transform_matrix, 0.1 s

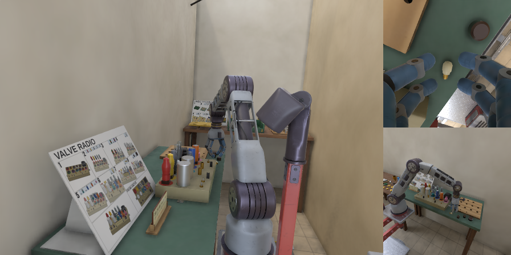R 473 -580 38, -3 -1 -100, -87 -49 3, 26, tips 18 -21 146, 18 21 146, -18 21 146, -18 -21 147. Base. Camera 406 777 426, 15 -97 -18, -99 -16 4
matrix: 0.491 -0.870 -0.029 0.473 -0.871 -0.491 -0.011 -0.580 -0.005 0.031 -1.000 0.038; gripper: 0.026; thumb: 0.018 -0.021 0.146; index: 0.018 0.021 0.146; middle: -0.018 0.021 0.146; ring: -0.018 -0.021 0.147
base: 0.000 0.000 0.000

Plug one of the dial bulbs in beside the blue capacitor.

matrix: 0.323 -0.946 -0.002 0.470 -0.946 -0.323 -0.003 -0.585 0.002 0.003 -1.000 0.024
